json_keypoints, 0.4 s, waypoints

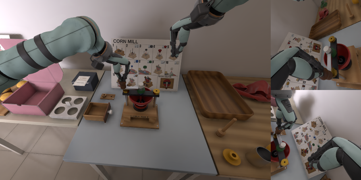R 520 -118 342, 0 0 -100, 91 42 0, 0, tips 11 34 104, 20 39 104, 5 42 105. L 537 55 230, 1 1 -100, -57 82 0, 0, tips 13 -34 105, 20 -42 105, 6 -43 105. Base. Camera 179 1 502, 73 1 -68, 1 -100 0
{"right": {"points": [519.4, -118.2, 462.4, 510.4, -122.7, 342.4, 528.6, -114.3, 342.4], "thumb": [11.5, 34.4, 104.2], "index": [19.8, 39.0, 104.4], "middle": [5.3, 41.8, 105.4]}, "left": {"points": [536.0, 54.8, 350.2, 531.0, 63.7, 230.2, 542.4, 47.2, 230.2], "thumb": [12.7, -33.7, 105.0], "index": [20.4, -41.8, 105.3], "middle": [5.6, -42.7, 105.2]}, "base": [0.0, 0.0, 0.000]}

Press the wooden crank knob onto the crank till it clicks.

{"right": {"points": [519.0, -118.0, 462.4, 510.0, -122.6, 342.4, 528.2, -114.2, 342.4], "thumb": [11.6, 38.0, 102.5], "index": [19.9, 40.2, 103.9], "middle": [4.7, 40.6, 104.9]}, "left": {"points": [536.9, 55.1, 337.8, 530.9, 63.9, 217.9, 542.3, 47.4, 217.8], "thumb": [14.5, -48.5, 99.0], "index": [18.3, -34.5, 102.2], "middle": [4.7, -35.5, 101.9]}, "base": [0.0, 0.1, 0.000]}
